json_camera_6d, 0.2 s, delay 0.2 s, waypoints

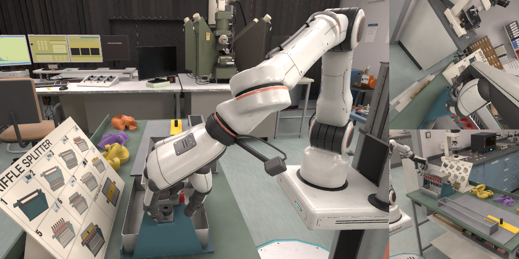R -40 168 514, -9 80 60, -97 8 -24, 22, tips 22 37 176, 21 99 178, 9 61 104, -14 57 93, -30 56 83. Base. Camera 509, 1 -94 -35
{"arm": {"position": [-0.040, 0.168, 0.514], "rotation": [0.243, 0.601, -0.761, -0.966, 0.081, -0.244], "gripper": 0.022, "thumb": [0.022, 0.037, 0.176], "index": [0.021, 0.099, 0.178], "middle": [0.009, 0.061, 0.104], "ring": [-0.014, 0.057, 0.093], "little": [-0.030, 0.056, 0.083]}, "base": [0.000, 0.000, 0.000]}

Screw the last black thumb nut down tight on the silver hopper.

{"arm": {"position": [-0.048, 0.159, 0.538], "rotation": [0.242, 0.601, -0.762, -0.967, 0.084, -0.240], "gripper": 0.020, "thumb": [0.022, 0.037, 0.176], "index": [0.022, 0.093, 0.177], "middle": [0.008, 0.061, 0.105], "ring": [-0.014, 0.057, 0.093], "little": [-0.030, 0.056, 0.085]}, "base": [0.000, 0.000, 0.000]}
